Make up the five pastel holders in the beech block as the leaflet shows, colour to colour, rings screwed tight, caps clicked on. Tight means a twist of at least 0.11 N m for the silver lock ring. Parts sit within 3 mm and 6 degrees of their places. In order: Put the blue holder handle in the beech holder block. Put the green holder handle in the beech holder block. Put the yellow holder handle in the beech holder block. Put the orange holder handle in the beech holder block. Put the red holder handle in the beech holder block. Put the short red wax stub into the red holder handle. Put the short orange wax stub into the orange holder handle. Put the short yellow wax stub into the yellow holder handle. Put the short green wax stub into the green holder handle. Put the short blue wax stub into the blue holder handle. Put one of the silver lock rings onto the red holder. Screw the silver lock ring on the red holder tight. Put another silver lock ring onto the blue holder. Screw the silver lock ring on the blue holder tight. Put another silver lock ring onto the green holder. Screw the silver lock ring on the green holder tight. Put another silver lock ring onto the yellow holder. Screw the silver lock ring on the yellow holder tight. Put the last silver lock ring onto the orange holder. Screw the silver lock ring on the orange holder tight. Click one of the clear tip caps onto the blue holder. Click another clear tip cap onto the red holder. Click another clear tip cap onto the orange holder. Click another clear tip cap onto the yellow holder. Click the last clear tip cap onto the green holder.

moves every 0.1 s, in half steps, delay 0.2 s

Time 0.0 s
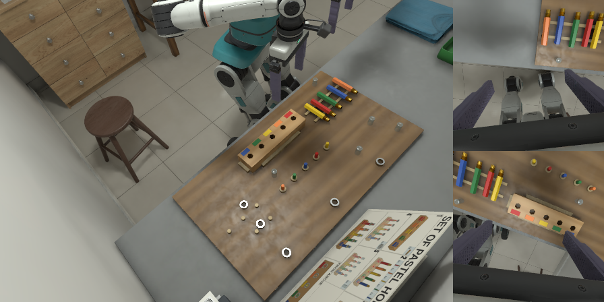C557 R519680413500600500443500418128e445622424 L571685485500600500443500418128e607632549

hold
B500500498
B500500493
B500500486
B500500479
B500500472
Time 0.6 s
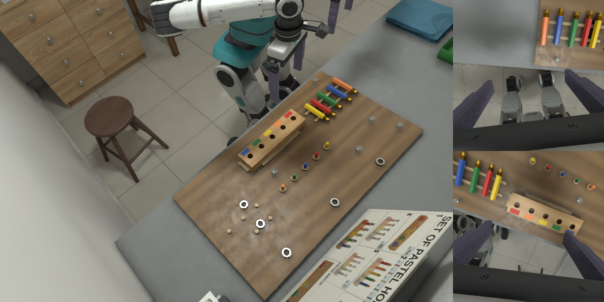C557 R517680413500600500442500418128e444622424 L570685484500600500442500418128e607632548

R498500500 B500500465
B500500459
L498500498 B500500453
B500500448
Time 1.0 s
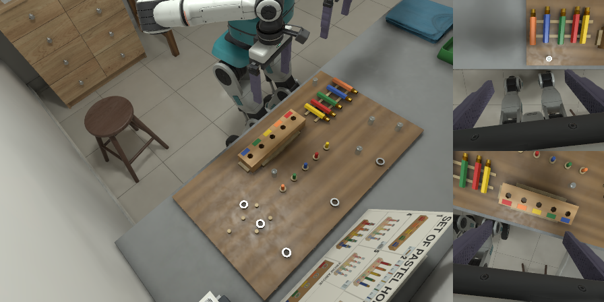C557 R505680412500600500435500424128e434622429 L564685478500600500435500424128e607632539

R498500500 B500500442
B500500437
B500500433
B500500429
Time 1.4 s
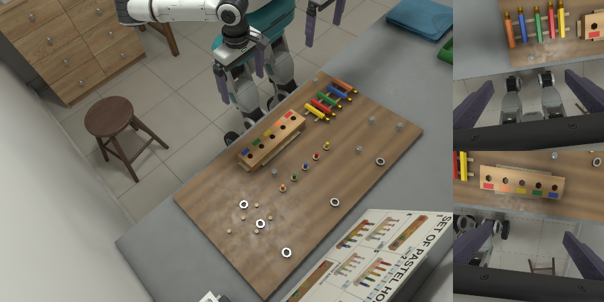C557 R482680412500600500423500436128e417622441 L552685467500600500423500436128e605632522

B500500425
B500500422
B500500420
B500500419
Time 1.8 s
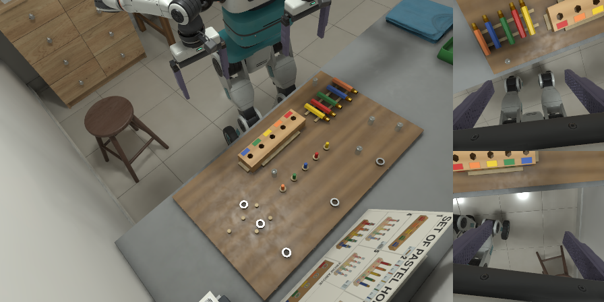C557 R454680419500600500411500455128e396622461 L534685457500600500411500455128e597632500

B500500417
R498500500 B500500416
B500500417
B500500418
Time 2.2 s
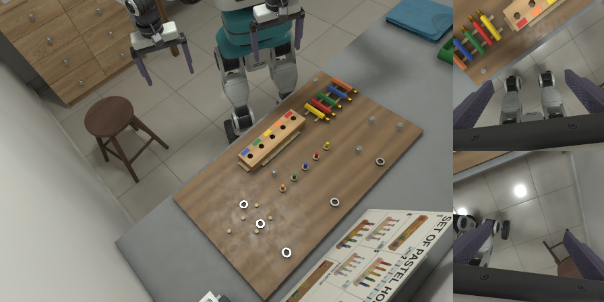C557 R420680437500600500402500482128e376622497 L508685451500600500402500481128e579632471

B500500419
B500500420
B500500422
B500500426
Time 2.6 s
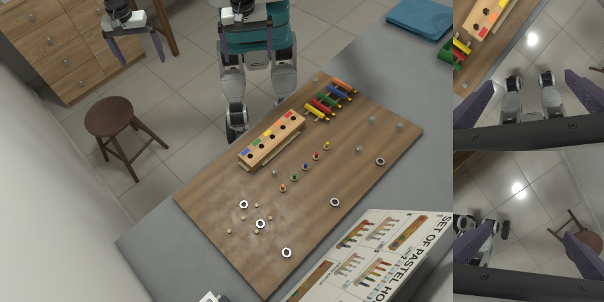C557 R399680457500600500400500504128e369622521 L488685451500600500400500503128e564632457

R502500500 B500500430
B500500433
B500500437
B500500443
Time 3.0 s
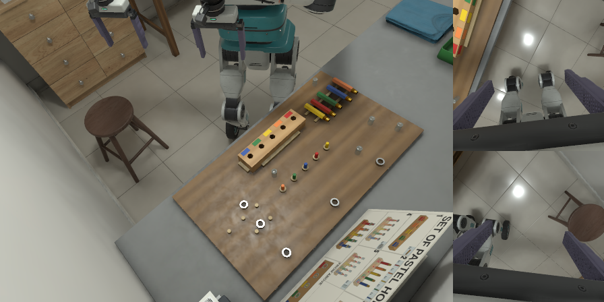C557 R382680481500600500403500526128e367622551 L467685456500600500403500526128e542632445

B500500448
B500500454
R500500498 B500500460
B500500466
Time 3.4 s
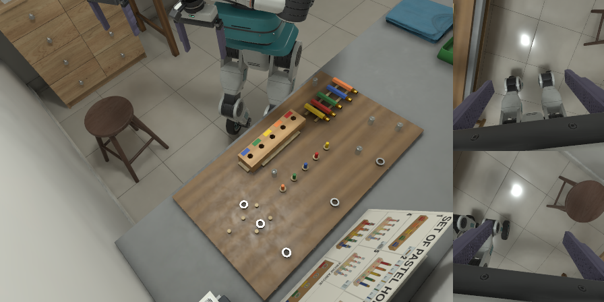C557 R373680502500600500409500542128e371622574 L453685463500600500409500542128e524632439

B500500473
B500500480
B500500487
R502500498 L502500498 B500500493
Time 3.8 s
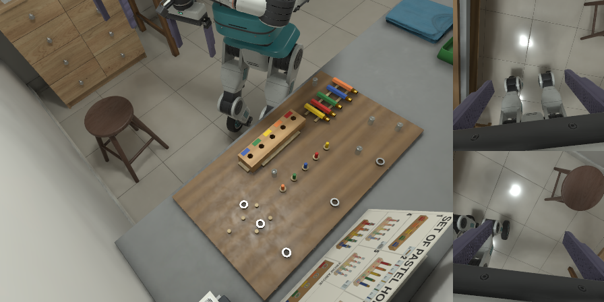C557 R369680515500600500414500551128e375622589 L445685468500600500414500551128e511632436

B504500498
B513500500
R498500498 B524500501
B536500501
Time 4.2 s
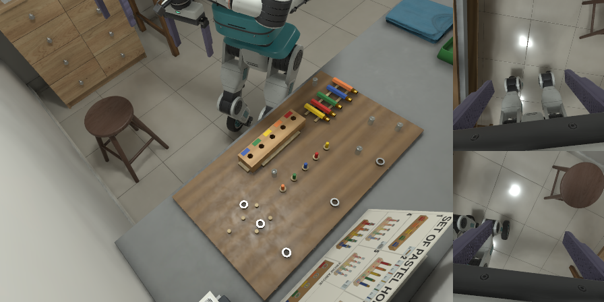C557 R369680515500600500415500552128e376622590 L444684467500600500415500552128e510632436

B546500500
B553500500
B559500500
B563500500
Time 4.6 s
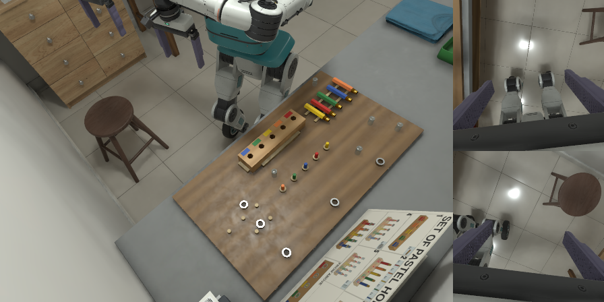C557 R358680498500600500415500552128e365622572 L433685450500600500414500552128e499632418

B565500500
B564500500
B562500500
B557500500
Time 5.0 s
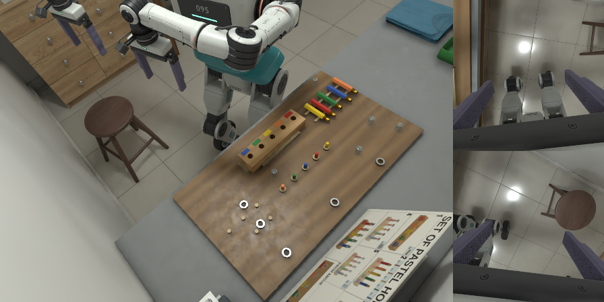C557 R344680474500600500415500552128e350622548 L418685426500600500414500552128e485632394

B551500501
B542500501
B533500500
B522500500
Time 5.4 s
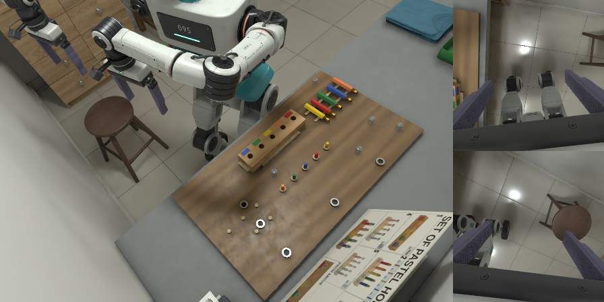C557 R333680455500600500414500552128e341622532 L408685408500600500414500551128e475632378

B510500500
B502500503
B499500509
B499500517
